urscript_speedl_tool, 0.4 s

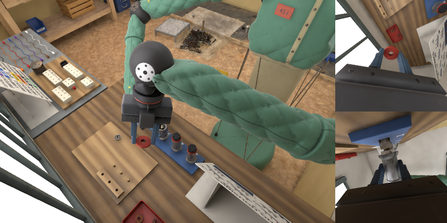R -65 807 505, 72 23 -66, 68 0 74, 37. L -84 457 266, -19 95 -26, 98 21 4, 39. Base. Camera 888, -4 79 61, 100 5 0

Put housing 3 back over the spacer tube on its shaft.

speedl(in_tool([0.020, 0.000, 0.005, 0.00, 0.00, 0.00]), a=5) # right
rq_move(191) # right
speedl(in_tool([0.000, 0.000, 0.000, 0.00, 0.00, 0.00]), a=5) # left
rq_move(253) # left
set_base([0.000, 0.000, 0.000])
